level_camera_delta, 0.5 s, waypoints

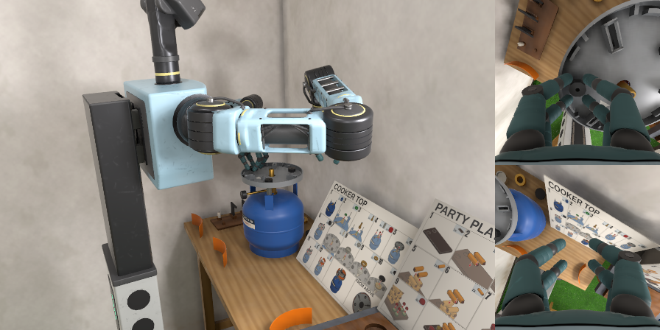R 216 346 1120, 18 96 21, 76 0 -65, 32, tips 19 -24 131, 19 24 131, -19 24 131, -19 -24 131. L -2 470 1434, 0 100 0, 80 0 -59, 13, tips 18 15 131, 19 -15 131, -19 -15 131, -19 15 131. Base. Camera 1466, -2 31 95, 100 5 0

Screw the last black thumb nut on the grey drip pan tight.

R500501499500500500499t500501500i500500500m500500500r500500500 L500502500500500500487t500492500i500508500m500507500r500492500 B500500500
